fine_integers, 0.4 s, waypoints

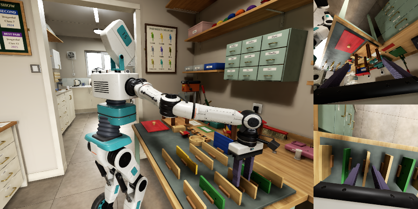R 43 -803 824, 0 0 -100, -85 53 0, 46. L 479 137 1095, 17 -71 -68, 97 23 0, 128. Base. Camera -559 -839 1240, 77 60 -20, 62 -79 0
4267,-80280,82371,-15190,27467,51,4559,47851,13709,109468,14997,19004,-6548,12800,0,0,0

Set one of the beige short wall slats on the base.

4247,-80275,82366,-15185,27469,62,0,47848,13707,109469,14998,19003,-6548,12800,1,-2,-1
